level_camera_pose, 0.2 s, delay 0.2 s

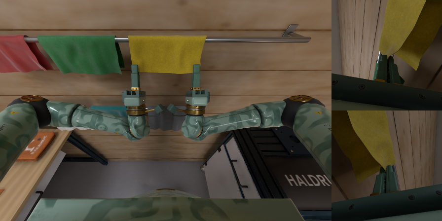R 101 186 350, -1 -75 66, 0 -66 -75, 2. L -102 187 350, 0 -76 65, 0 65 76, 2. Base. Head 0 49. Camera 1534, 0 75 66, 100 0 0
R525547337499425566500434425002 L474547337500424565500565576002 B500500500 E500500

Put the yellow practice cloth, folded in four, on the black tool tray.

R525538333499435576500424435004 L475538333500434575500575566004
